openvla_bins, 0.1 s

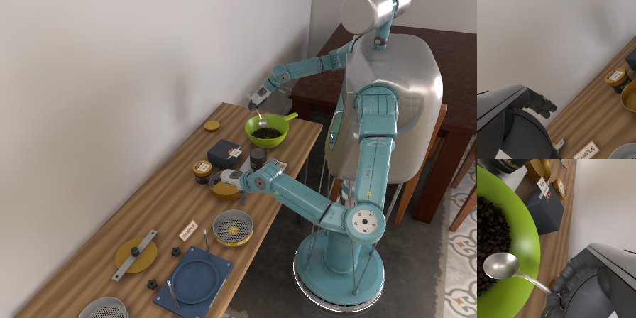R 82 -251 1717, -19 43 88, -81 44 -39, 0, tips 18 36 106, 19 54 108, 5 36 94. L -34 111 1144, -19 63 76, 82 53 -23, 96, tips 15 12 123, 21 -106 124, 4 -106 125. Base. Camera 1076, -6 -76 -65

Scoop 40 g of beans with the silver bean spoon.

129 135 132 130 125 128 1 128 128 128 128 128 128 128 128 128 128 128 128 128 128 128 255 128 128 128 128 128 128 128 128 128 128 128 128
